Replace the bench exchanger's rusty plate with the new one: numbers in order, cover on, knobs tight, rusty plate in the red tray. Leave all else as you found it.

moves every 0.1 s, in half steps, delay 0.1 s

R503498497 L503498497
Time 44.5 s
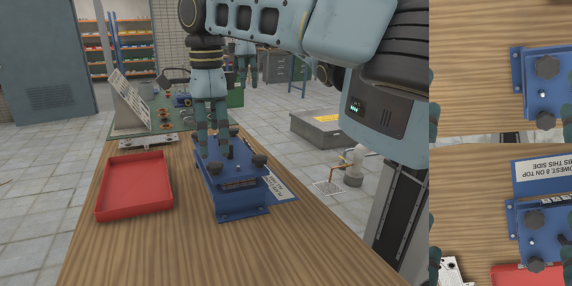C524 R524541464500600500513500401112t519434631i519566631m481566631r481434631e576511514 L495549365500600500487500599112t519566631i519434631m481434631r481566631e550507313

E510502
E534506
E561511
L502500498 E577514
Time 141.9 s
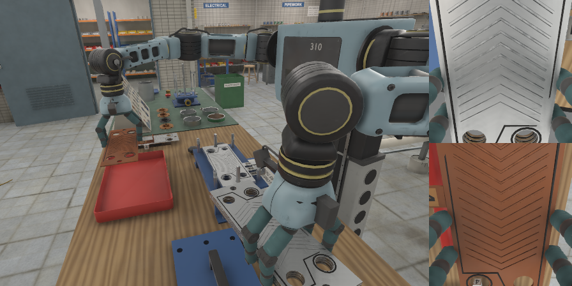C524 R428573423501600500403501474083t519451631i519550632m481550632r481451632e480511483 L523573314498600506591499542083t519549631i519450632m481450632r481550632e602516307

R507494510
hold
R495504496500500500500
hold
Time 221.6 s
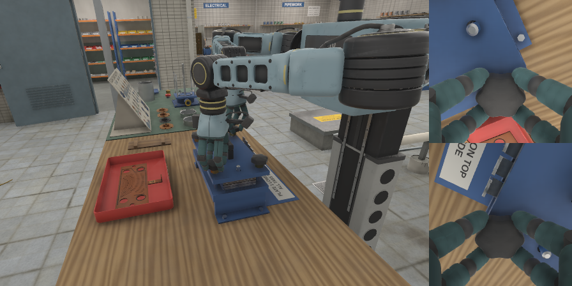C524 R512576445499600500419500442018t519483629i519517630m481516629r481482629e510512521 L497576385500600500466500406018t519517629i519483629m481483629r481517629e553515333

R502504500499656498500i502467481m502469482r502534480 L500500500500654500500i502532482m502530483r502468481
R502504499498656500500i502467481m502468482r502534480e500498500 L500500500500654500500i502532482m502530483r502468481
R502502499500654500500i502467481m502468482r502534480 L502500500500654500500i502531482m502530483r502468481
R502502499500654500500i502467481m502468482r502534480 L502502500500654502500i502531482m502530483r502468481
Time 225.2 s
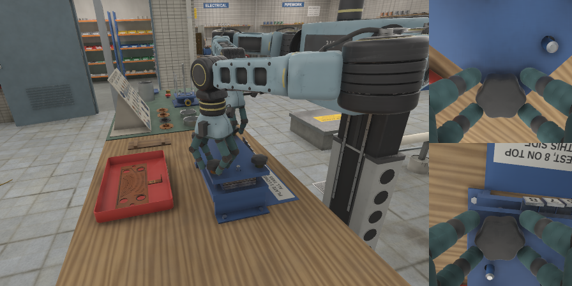C524 R512577445500600500536500407036t519473630i519526631m481525630r481474630e510512521 L497577385500600500582500443035t519526630i519474630m481474630r481526630e553516333

hold
R502500500500492500500t500501500 L502498500500492500500
R502500500500450500500 L502498500500452500500
R502498500500404502500i500500499 L502498500500404500500
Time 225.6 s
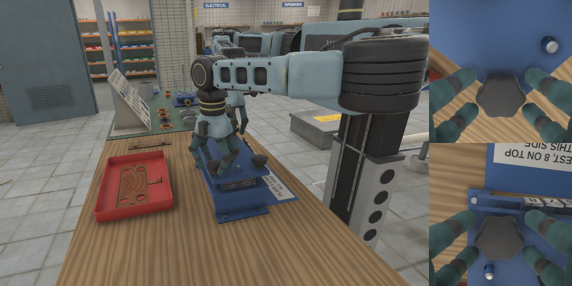C524 R513576445500600500537500407041t519471631i519529632m481529631r481471631e510512521 L497576385500600500583500444041t518529631i519472631m481471631r481529631e553516333

R502498500500366502500 L502498500500366500500
R502498500500350502500e500498498 L502498500500350500500e495496503
R502498500500342500500 L502498500500344500500
R502498500500340500500 L502498500500342500500
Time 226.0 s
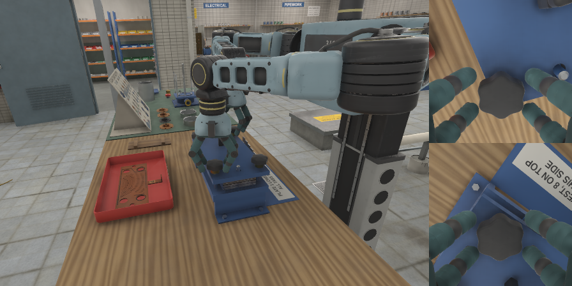C524 R513576445500600499584500446041t518472631i519529631m481529631r481471631e510512521 L497576386500600500600500502041t518529631i519472631m481471631r481529631e552516333

R502498500500340500500 L502498500500340500500
R502498500500340502500 L502498499500340500500
R502498500500340502500e500496500 L502498499500340500500
R502498500500340502500 L502498500500340500500e497496503
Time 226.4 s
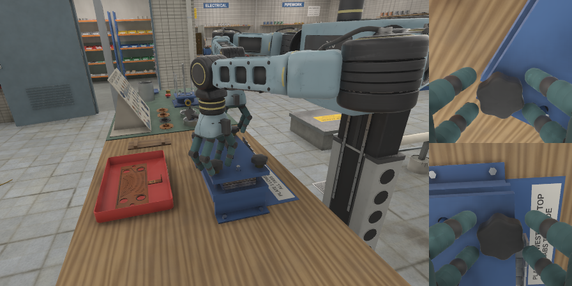C524 R513576445501600500595500531041t518472631i519529631m481529631r481471631e510512521 L497576386500600500562500579041t518529631i519472631m481471631r481529631e552515333

R504498501500340500500 L502498500500340500500
R502498500500340500500 L502498500500340500500
R502500500500340500500 L504498501500340500500
R502500500500340502500 L504498501498340500500
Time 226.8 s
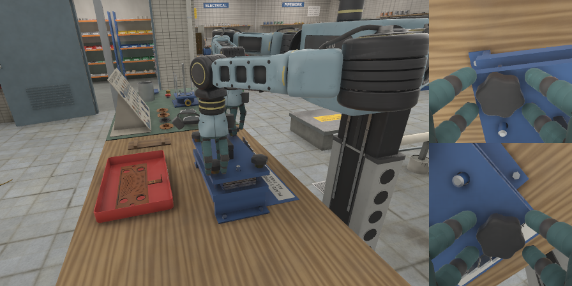C524 R513576445501600500535500594041t518472631i519529631m481529631r481471631e510511521 L497576385500600500477500597041t518529631i519472631m481471631r481529631e552515333

R502498500500340502500 L502498500498342500500e497496503
R502498500500340500500 L502498500500342500500
R502498500500338500500 L502498500500340500500
R502498500500338500500e500496500 L502498500500340500500
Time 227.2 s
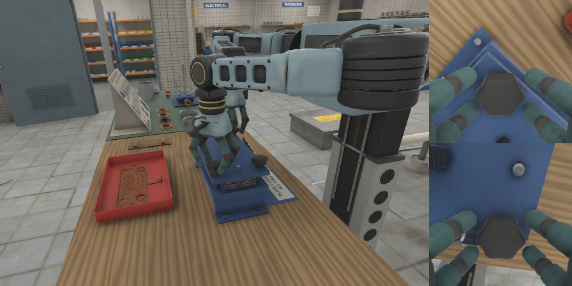C524 R513576445500600500449500586041t518472631i519529631m481529631r481471631e510512521 L497576385500600500410500544041t518529631i519472631m481471631r481529631e552515333

R502498500500340500500 L502498500500340500500e497496503
R502498500500340500500 L502498500500340500500
R504498501500340500500 L502498500500340500500
R502498500500340500500 L502496500500340500500
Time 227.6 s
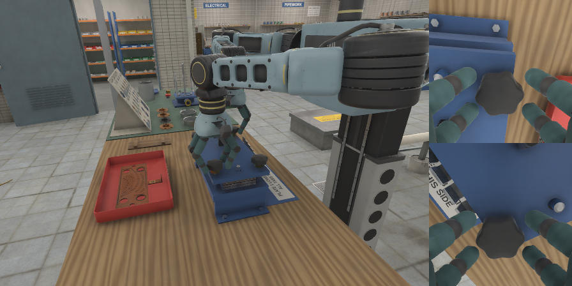C524 R513576445500600501401500514041t518472631i519529631m481529631r481471631e510512521 L497576385500600500409500458041t518529631i519472631m481471631r481529631e553514333

R502498500500340500500 L502496500500342500500
R502498500500340500500e500500500 L502498500500342500500
R502498500500340500500 L504498501500340500500
R502500500500348500500t500506500i500495500m500495500r500506500 L504498501500348500500t500495500i500505500m500506500r500494500
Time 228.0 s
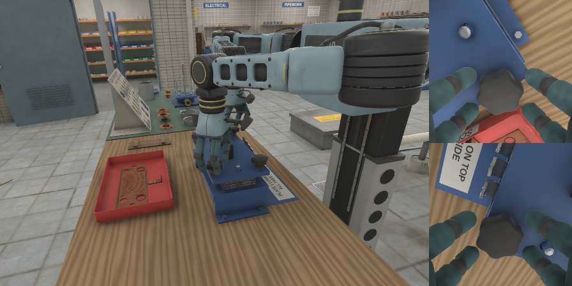C524 R513575445500600500427500432041t518472631i519529631m481529631r481471631e510512521 L497575385500600500475500403041t518529631i519472631m481471631r481529631e553514333

R502500500500392500500t500512500i500489500m500489500r500512500 L502498500500392500500t500489500i500511500m500512500r500488500
R502500500500442500500i500489500m500489500 L502498500500444500500t500489500i500511500r500488500e497494503
R502498500500484500500t500502499i500496499m500496499r500504499 L502500500500484500500t500497500i500505499m500505499r500495499
R502498500500512500500t500508496i500487495m500486495r500514494 L502498500500512500500t500491496i500515494m500515494r500485494
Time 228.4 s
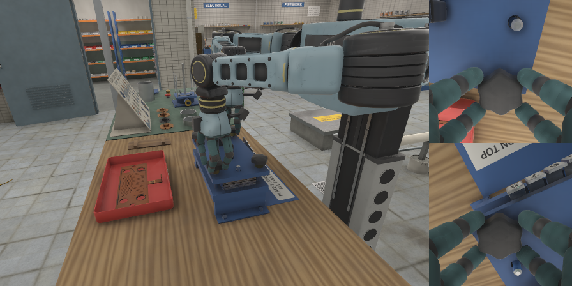C524 R513575445500600500485500401025t519480631i519521631m481521631r481479631e510513521 L497575385500600500540500409026t518521631i519479631m481479631r481520631e552514333

R502500500500556500500t500517492i500475488m500474488r500527487e500494500 L502500500500556500500t500484492i500526488m500526487r500474487
R502498500500600500500t500516493i500477490m500476489r500525488 L502498500500600500500t500484493i500524489m500524489r500475488
R502498500500634500500m500478490r500524489 L502498500500634500500
R502496499500648500500t499516493i500475488m500475487r500526487 L502496500500648500500t500484494i500527487m500526488r500474487
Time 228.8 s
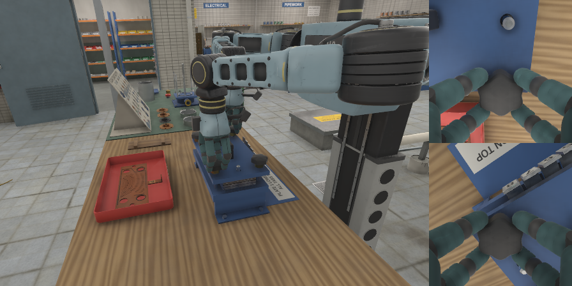C524 R513576445500600500463500407019t519482629i519518629m481518630r481482630e510512521 L497575385500600500519500402021t519519629i519481630m481483630r481518630e552513333

R502496499500654500500t499519492i500472486m500471485r500530484 L502496500500654500500t500482492i500530484m500529485r500470484
R502496499500656500500t499521490i500469483m500468482r500533481e499494496 L502496500500656500500t500479490i500533481m500532482r500467481
R502496500500656500500 L502496499500656500500
R502496500500656500500 L502496499500656500500t499480491e497494503
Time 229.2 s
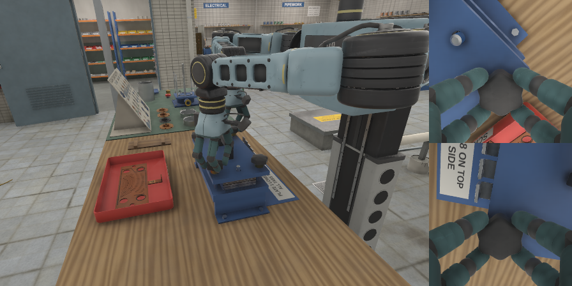C524 R513576445500600500406500466018t519482629i519517629m481518630r481482630e510512521 L497576386500600500440500420020t519518629i519482630m481483630r481517630e553514333

R502496500500656500500 L502496499500656500500
R502496499500656500500 L502496499500656502500
R502496499500656500500 L502496500500656502500
R502496499500656500500 L502496500500656502500
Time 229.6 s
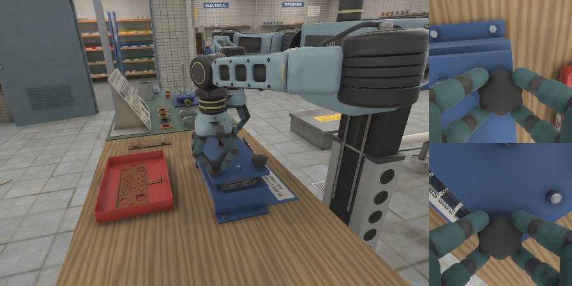C524 R513576445500600500413500549018t519483629i519517629m481518629r481482630e510512521 L497576386501600500400501495019t519517629i519482630m481483630r481517630e552514333

R502496499500656500500e500496500 L500496500500656500500
R502496499500656500500 L500496500500656500500
R502496499500656500500 L500496500500656500500
R502496499500658500500 L500496500502656500500
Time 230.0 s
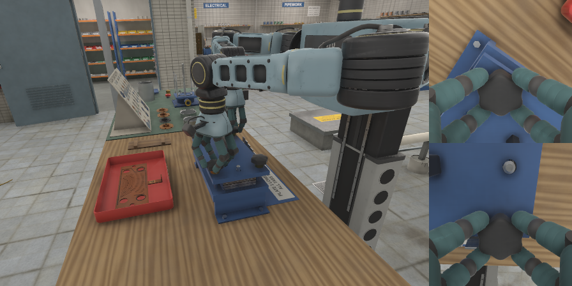C524 R513576445501600500481500598018t519483629i519517629m481518630r481482630e510512521 L497576386501600500431501573019t519517629i519482630m481483630r481517630e552515333

R502496499500658500500e500496500 L500496500502656500500
R502496499500656500500 L500496500502656500500
R502496499500656500500 L500496500500658502500e500498500
R502496499500656500500 L500496500500658502500
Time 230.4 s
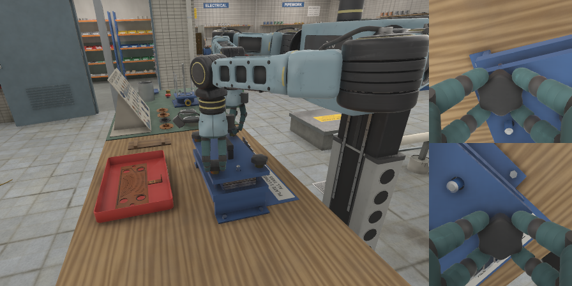C524 R513576445501600500563500577018t519483629i519517629m481518630r481482630e510512521 L497576385501600500511500599019t519517629i519482630m481483630r481517630e552515333

R502496499500656500500 L500496500502656500500
R502496499500656500500 L500496500502656500500
R502496499500656500500e500494500 L502496500500656500500
R502496499500656500500 L502496500500656500500
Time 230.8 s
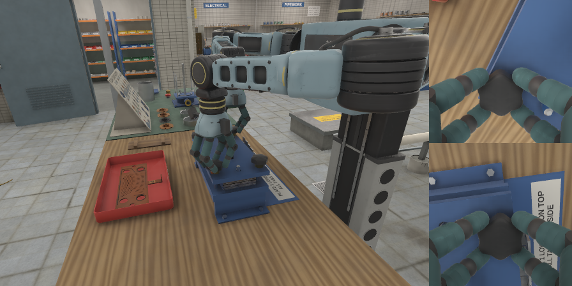C524 R513576445500600500600500502018t519483629i519517629m481518630r481482630e510512521 L497576385500600500583500555019t519517629i519482629m481483630r481517630e553516333

R502496499502656500500 L501496502500656500500e497494503
R502496499502650500500t500515494i500476488m500475488r500526487 L502496500500650500500t499485494i501526487m501525487r501474487
R502496499500616500500t500505498i500491497m500491497r500509497 L502496500500616500500t500495499i500509497m500509497r500491497
R502496500500576500500t500499500i500501500m500501500r500499500 L502496500500576500500t500501500i500499500m500499500r500501500
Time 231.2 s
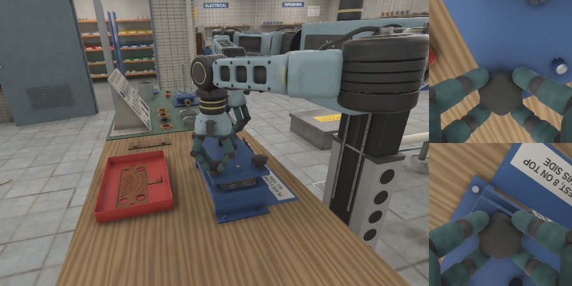C524 R513576445500600500566500425018t519483629i519517629m481518630r481482630e510511521 L497576385500600500596500473019t519518629i519482630m481483630r481517630e553515333

R502496500500540500500t500497500i500503500m500503500r500497500 L502496500500540500500t500503500i500497500m500497500r500503500
Rt500496500i500505500m500505500r500496500 Lt500504500i500495500m500495500r500504500
Rt499492501i500508501m500508501r500492501 Lt499508500i500493500m500491500r500508500
Rt499491501i500509501m500508501r500491501 Lt499509502i500492501m500490501r500509501
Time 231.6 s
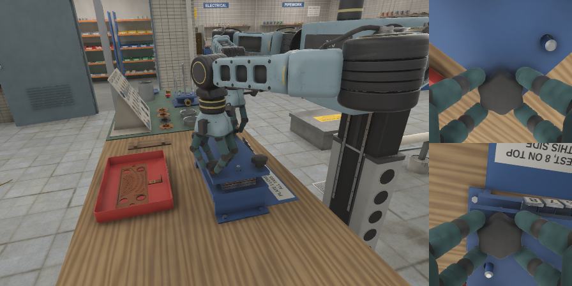C524 R513576445500600500538500407026t519479629i519521630m481521630r481479630e510511521 L497576385500600500582500443027t520521629i519478630m481480630r481521630e553515333

R502500500t499494501i500506501r500494501 Li500495501m500493501r500506501
Rt500498501 Lt500502501m500497501
R502500500500472500500m500501500 L502500500500472500500
R502500500500426500500 L502500500500426500500t500499500
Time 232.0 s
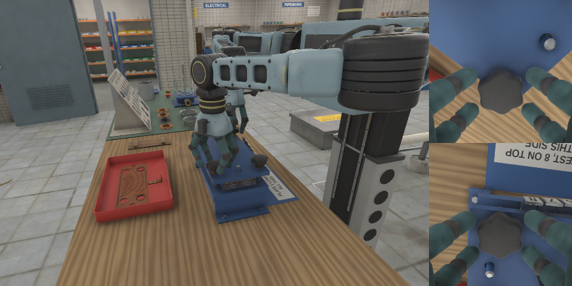C524 R513576445500600500537500407041t518471631i519528631m481528631r481471631e510511521 L497575385500600500581500442041t519529631i519472631m481471631r481528631e553515333

R502498500500382500500 L502500500500382500500
R502498500500356500500e500498500 L502498500500356500500
R502498500500344500500 L502498500500346500500e497498503
R502500500500340502500 L504498501500342500500
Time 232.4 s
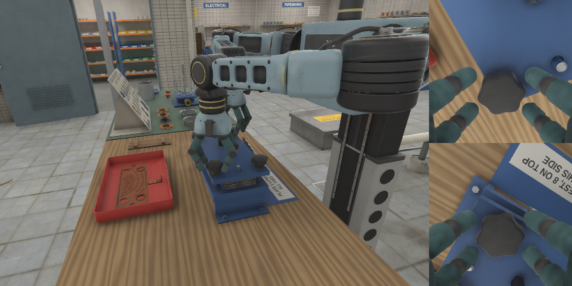C524 R513576445500600500578500438040t519472631i519528631m481528631r481471631e510511521 L497576385500600500600500490041t519529631i519472631m481471631r481529631e552515333

R502498500500340502500 L504498501500340500500
R504500501500340500500 L502498500500340500500
R504498501500340500500 L502498500500340502500
R502500500500340500500 L502500500500340502500e500496502
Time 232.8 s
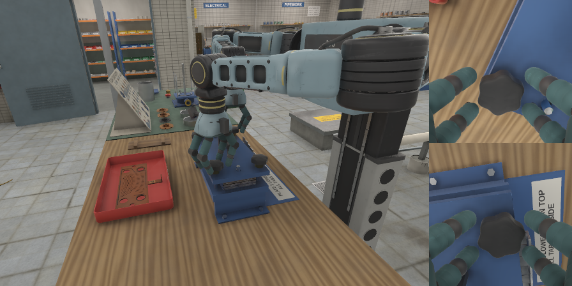C524 R513576445500600500598500522040t519472631i519528631m481528631r481471631e510511521 L497575385501600500571500571041t519529631i519472631m481471631r481529631e552515333

R502500500500340500500e500502502 L502500500500340500500
R502500500500340500500 L502498500500340500500
R502498500500340500500 L502498500500340500500
R502498500500340500500e500498502 L502500500500340500500
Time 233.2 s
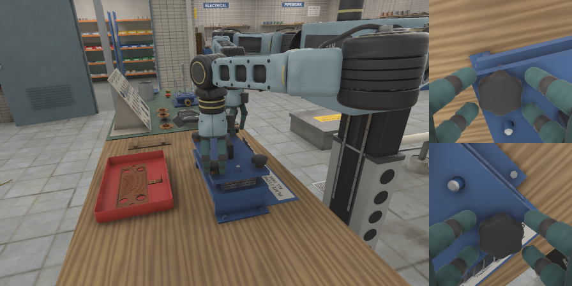C524 R513576445500600500544500590040t519472631i519528631m481528631r481471631e510512521 L497575385500600500489500599041t519529631i519472631m481471631r481529631e552515333

R502498500498340500500 L502500500500340500500
R502498500498340500500 L502498500500340500500
R502498500500340500500 L504498501498340500500e497494503
R502500500500340502500 L504498501498340500500
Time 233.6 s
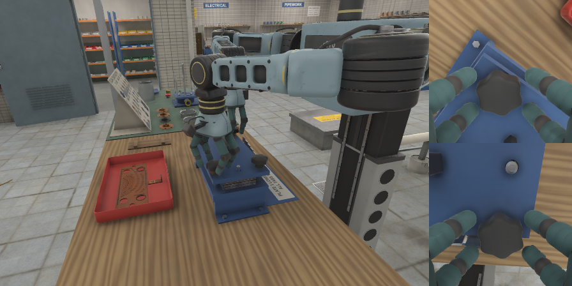C524 R513576445501600500458500591040t519472631i519528631m481528631r481471631e510512521 L497576385500600501416500554041t519529631i519472631m481471631r481529631e553515333

R502500500500340500500 L502500500500340500500
R502500500500340500500 L502500500500340500500
R502498500500340500500e500500500 L502500500500340500500
R502498500500340500500 L502498500500340500500e497498503
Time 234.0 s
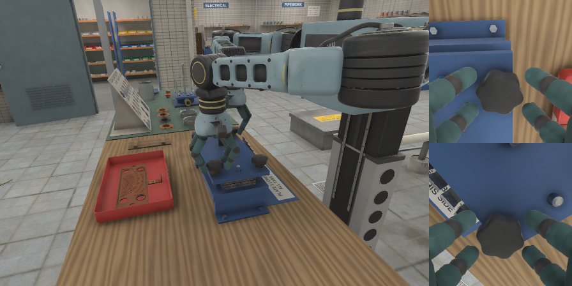C524 R513576445500600501403500524040t519472631i519528631m481528631r481471631e510512521 L497576385500600500405500468041t519529631i519472631m481471631r481529631e553514333

R502498500500340500500 L502498500500340500500
R502498500500340500500 L502498500500340500500
R502500500500340500500e500498500 L502498500500340500500
R502500500500340500500 L502498500500340500500
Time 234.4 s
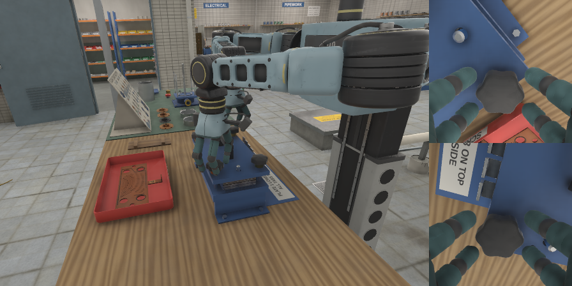C524 R513576445500600500420500440040t519472631i519528631m481528631r481471631e510512521 L497576385500600500465500406041t519529631i519472631m481471631r481529631e552514333

R502500500500368500500t500512500i500489500m500489500r500512500 L502498500500368500500t500488500i500512500m500512500r500488500
R504500501500418500500 L502500500500418500500
R504500501500466500500t500508500i500492500m500492500r500509500 L502500500500466500500t500496500i500503500m500503500r500497500
R502498500500496500500t500505497i500491497m500491497r500510496 L502500500500496500500t500495498i500509497m500509497r500490497
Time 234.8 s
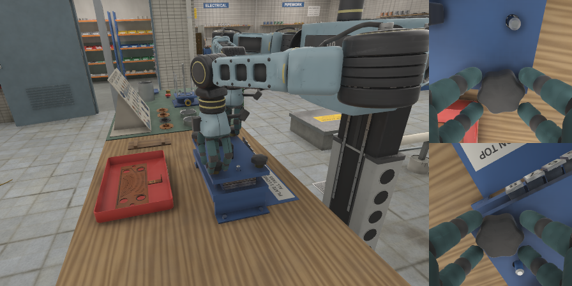C524 R513576445500600500483500401026t519479631i519522631m481522631r481478631e510512521 L497575385500600500538500408027t519521631i519479631m481478631r481522631e552514333

R502498499500532500500t500513494i500479491m500479491r500522490 L502500500500532500500t500487494i500520491m500520491r500480491
R502498499500578500500t500517492i500474488m500474488r500527487 L502498500500578500500t500483492i500526488m500526488r500474488e497494503
R502498499500620500500i500476489r500525488 L502498500500620500500i500524489m500523489
R502498500500644500500i500476488m500475488r500526487e500496500 L502496500500642500500t499484494i500525488m500523489r500475488
